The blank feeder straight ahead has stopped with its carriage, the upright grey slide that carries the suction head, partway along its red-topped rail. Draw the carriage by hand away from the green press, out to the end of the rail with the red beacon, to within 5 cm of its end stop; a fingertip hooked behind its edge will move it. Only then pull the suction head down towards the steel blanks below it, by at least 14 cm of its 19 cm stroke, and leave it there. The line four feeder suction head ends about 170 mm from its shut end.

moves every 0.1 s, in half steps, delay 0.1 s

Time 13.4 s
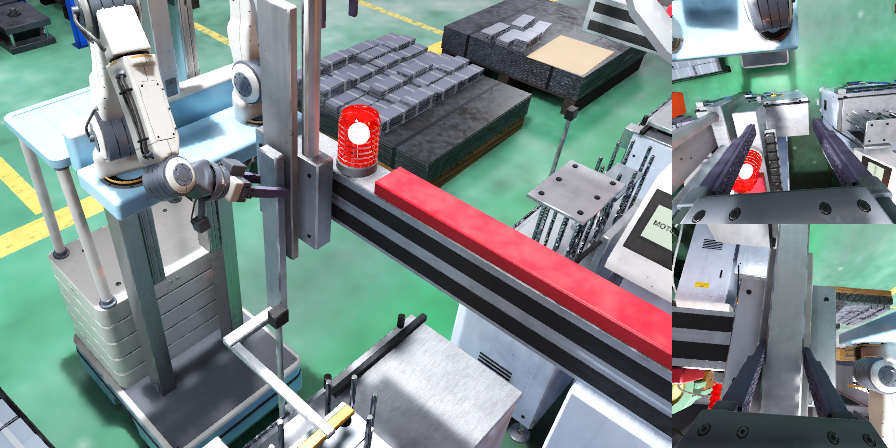C540 R476681490562549562429500571050e412595493 L505619549500600500571500571080e455588592

R498550503
R498534503
hold
hold
hold
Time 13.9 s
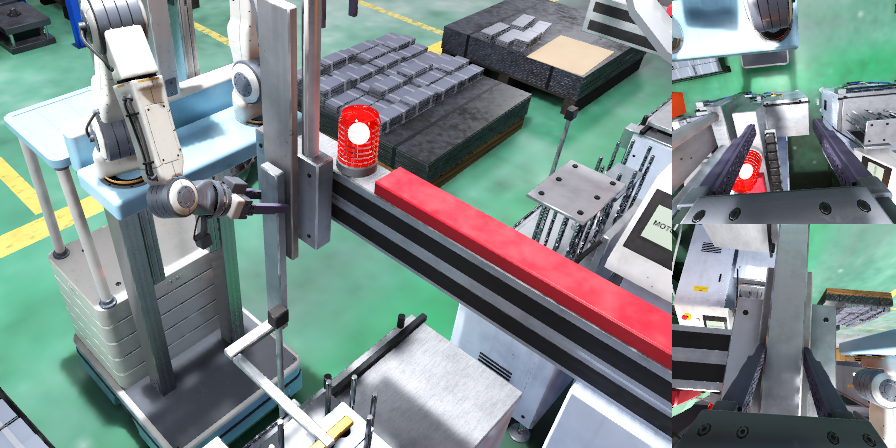C540 R476689490562549562429500571050e415598488 L505619549500600500571500571080e455588592

R496512502498500503530
hold
hold
hold
R498498499
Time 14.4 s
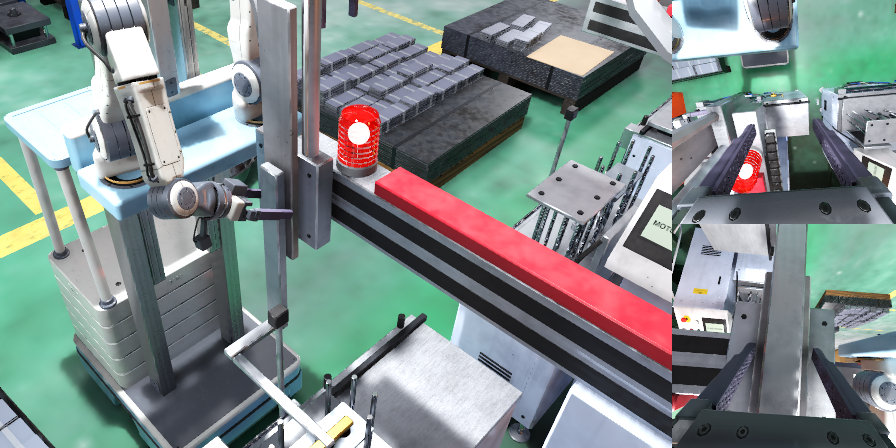C540 R476691490561550561429500571080e415599488 L505619549500600500571500571080e455588592

R486498488
R473494473
R449482447
R432470427
R423456416
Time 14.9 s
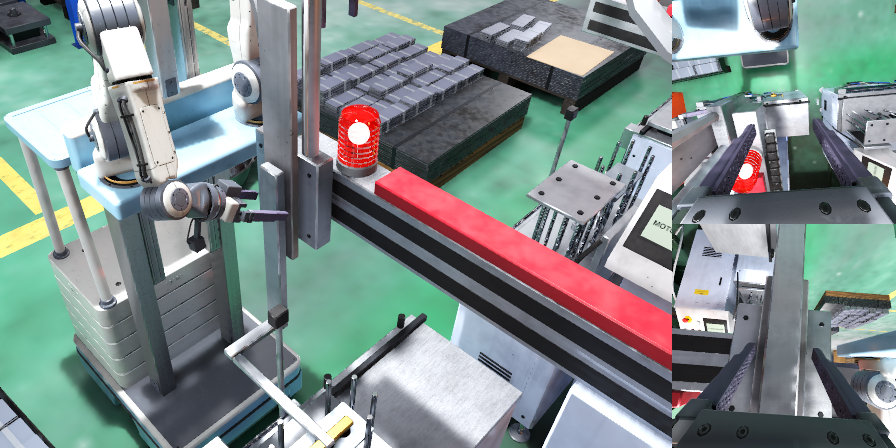C540 R473690487561550561429500571080e413598487 L505619549500600500571500571080e455588592

R423446416
R436450428
R451460445
R470476466
R484486484
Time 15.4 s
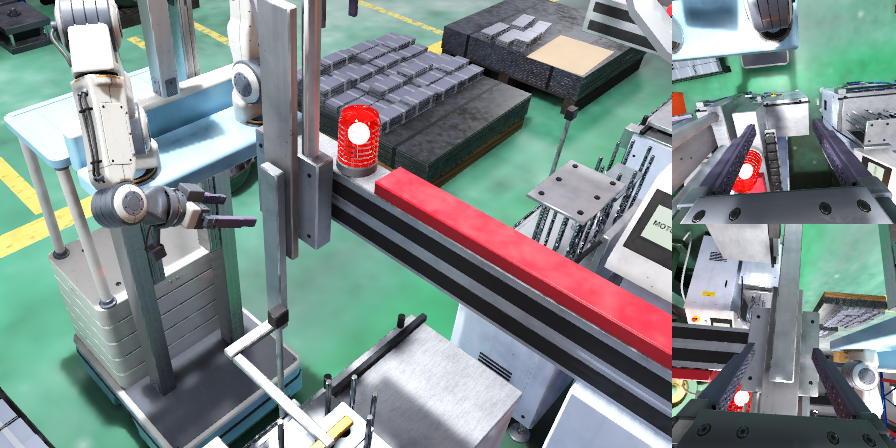C540 R459681472561550561429500571080e406598484 L505619549500600500571500571080e455588592

hold
hold
R500500500
hold
hold
